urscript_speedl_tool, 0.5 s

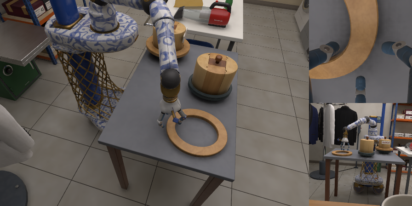R 91 740 512, 8 100 -2, -94 8 32, 73, tips 0 -45 147, 39 22 147, -39 22 146. Base. Camera 1540, 2 77 64, 100 -3 0

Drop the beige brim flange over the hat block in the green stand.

speedl(in_tool([-0.001, 0.004, 0.038, 0.00, 0.00, 0.00]), a=5)
rq_move(125)
set_thumb([0.000, 0.003, 0.000])
set_index([-0.002, -0.001, 0.000])
set_middle([0.000, 0.000, 0.000])
set_base([0.000, 0.000, 0.000])
